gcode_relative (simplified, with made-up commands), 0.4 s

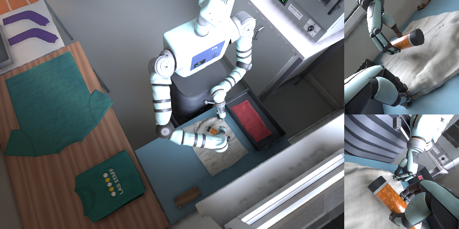R 406 -75 53, 0 0 -100, -52 85 0, 26, tips 13 21 104, 18 59 105, 3 60 105. L 313 0 13, 0 0 -100, -100 7 0, 0, tips 13 -29 106, 19 -39 104, 4 -38 105. Base. Camera 542 -439 1258, -30 14 -94, 50 86 -3

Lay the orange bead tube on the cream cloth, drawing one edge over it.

T1 G91 G1 X-6.3 Y8.7 Z-27.6 A0.0 B-0.1 C3.2 S11.1
